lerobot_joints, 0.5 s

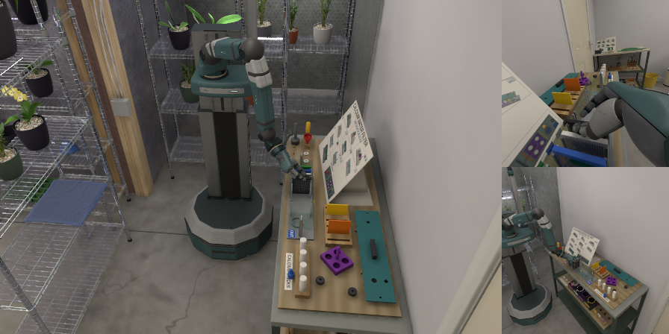R joints -41 64 106 -51 61, 505 435 120, 7 76 -65, 100 -6 4, 8, tips 15 30 125, 16 61 126, 6 44 68. Torso joints 800. Base. Camera 1818 385 1236, -77 -10 -63, -10 99 -3
{"j1.pos": -41.0, "j2.pos": 63.6, "j3.pos": 106.4, "j4.pos": -50.6, "j5.pos": 61.0, "grip.pos": 8, "thumb_x.pos": 15.2, "thumb_y.pos": 29.6, "thumb_z.pos": 125.1, "index_x.pos": 15.8, "index_y.pos": 61.1, "index_z.pos": 126.1, "middle_x.pos": 6.3, "middle_y.pos": 44.0, "middle_z.pos": 68.3, "t1.pos": 800.5, "forward.pos": 0.0, "left.pos": 0.0, "turn_left.pos": 0.0}

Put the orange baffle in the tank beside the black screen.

{"j1.pos": -40.9, "j2.pos": 59.6, "j3.pos": 106.4, "j4.pos": -46.2, "j5.pos": 60.9, "grip.pos": 6, "thumb_x.pos": 15.4, "thumb_y.pos": 31.0, "thumb_z.pos": 124.9, "index_x.pos": 15.8, "index_y.pos": 61.1, "index_z.pos": 125.1, "middle_x.pos": 6.3, "middle_y.pos": 43.0, "middle_z.pos": 71.8, "t1.pos": 800.5, "forward.pos": -0.1, "left.pos": 0.0, "turn_left.pos": 0.0}
